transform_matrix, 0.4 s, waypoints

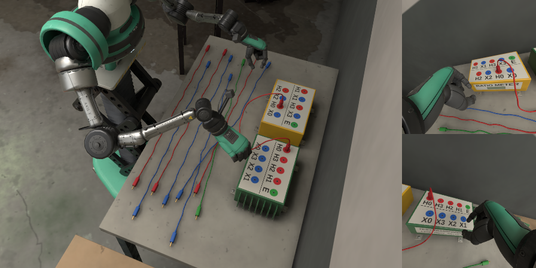R 577 -213 204, 14 17 -97, 94 -34 8, 10, tips 15 29 124, 15 65 125, 6 43 74, -10 40 66, -22 39 59. L 519 203 202, 19 -19 -96, -91 -41 -10, 9, tips 15 -30 124, 15 -65 126, 6 -43 74, -10 -41 63, -21 -40 58. Base. Camera 667 -858 1209, -19 54 -82, 94 35 1
right matrix: 0.316 0.938 0.140 0.577 0.925 -0.337 0.172 -0.213 0.209 0.075 -0.975 0.204; gripper: 0.010; thumb: 0.015 0.029 0.124; index: 0.015 0.065 0.125; middle: 0.006 0.043 0.074; ring: -0.010 0.040 0.066; little: -0.022 0.039 0.059
left matrix: 0.376 -0.906 0.195 0.519 -0.893 -0.411 -0.186 0.203 0.249 -0.104 -0.963 0.202; gripper: 0.009; thumb: 0.015 -0.030 0.124; index: 0.015 -0.065 0.126; middle: 0.006 -0.043 0.074; ring: -0.010 -0.041 0.063; little: -0.021 -0.040 0.058
base: 0.000 0.000 0.000

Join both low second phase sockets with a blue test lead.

right matrix: 0.216 0.975 0.049 0.457 0.959 -0.203 -0.200 -0.309 -0.186 0.090 -0.979 0.187; gripper: 0.011; thumb: 0.015 0.028 0.124; little: -0.021 0.039 0.059
left matrix: 0.274 -0.959 0.067 0.409 -0.948 -0.258 0.184 0.254 -0.159 -0.115 -0.981 0.182; ring: -0.010 -0.040 0.066; little: -0.021 -0.040 0.059
